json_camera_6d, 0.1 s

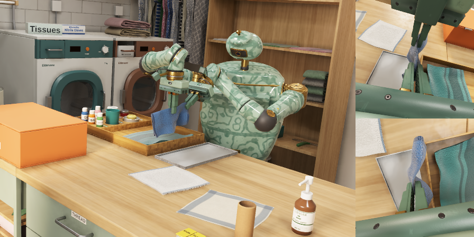R -21 -32 1733, -7 97 22, -74 -20 64, 5. L 34 -52 1798, -58 65 -49, -76 -21 62, 6. Base. Camera 545, 8 -97 -22
{"right": {"position": [-0.021, -0.032, 1.733], "rotation": [-0.671, 0.118, -0.732, -0.738, -0.201, 0.644], "gripper": 0.005}, "left": {"position": [0.034, -0.052, 1.798], "rotation": [-0.305, -0.731, -0.611, -0.755, -0.205, 0.623], "gripper": 0.006}, "base": [0.000, 0.000, 0.000]}

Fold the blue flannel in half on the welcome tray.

{"right": {"position": [-0.021, -0.032, 1.733], "rotation": [-0.669, 0.114, -0.735, -0.740, -0.200, 0.643], "gripper": 0.005}, "left": {"position": [0.034, -0.053, 1.799], "rotation": [-0.305, -0.732, -0.609, -0.754, -0.206, 0.624], "gripper": 0.006}, "base": [-0.027, -0.039, 0.000]}
